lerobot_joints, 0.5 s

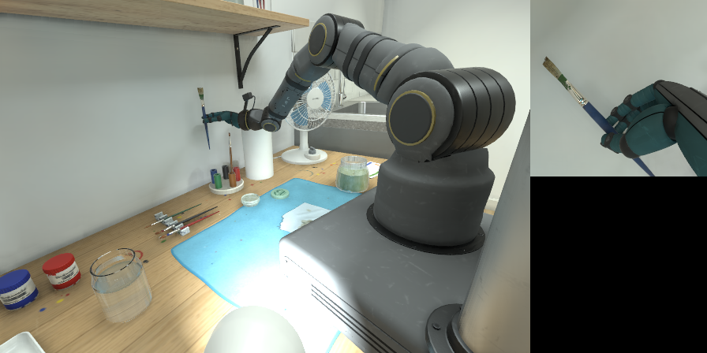R joints 19 59 11 73 114 53 -54, 705 39 1002, 32 95 -5, 95 -32 0, 7, tips 13 31 104, 20 50 105, 5 50 105. Torso joints 546. Base. Camera -58 366 1128, 75 -54 -39, -60 -80 -6
{"j1.pos": 19.2, "j2.pos": 58.7, "j3.pos": 10.6, "j4.pos": 72.7, "j5.pos": 113.7, "j6.pos": 52.8, "j7.pos": -53.6, "grip.pos": 8, "thumb_x.pos": 12.7, "thumb_y.pos": 30.6, "thumb_z.pos": 104.4, "index_x.pos": 19.7, "index_y.pos": 50.0, "index_z.pos": 105.2, "middle_x.pos": 5.3, "middle_y.pos": 49.8, "middle_z.pos": 104.6, "t1.pos": 545.6, "forward.pos": 0.0, "left.pos": 0.0, "turn_left.pos": 0.0}

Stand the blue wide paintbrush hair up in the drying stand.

{"j1.pos": 19.7, "j2.pos": 69.8, "j3.pos": 11.6, "j4.pos": 66.1, "j5.pos": 116.5, "j6.pos": 56.1, "j7.pos": -58.3, "grip.pos": 0, "thumb_x.pos": 12.9, "thumb_y.pos": 34.0, "thumb_z.pos": 103.5, "index_x.pos": 19.4, "index_y.pos": 48.4, "index_z.pos": 104.8, "middle_x.pos": 5.2, "middle_y.pos": 48.3, "middle_z.pos": 104.0, "t1.pos": 545.7, "forward.pos": 0.1, "left.pos": 0.0, "turn_left.pos": 0.0}
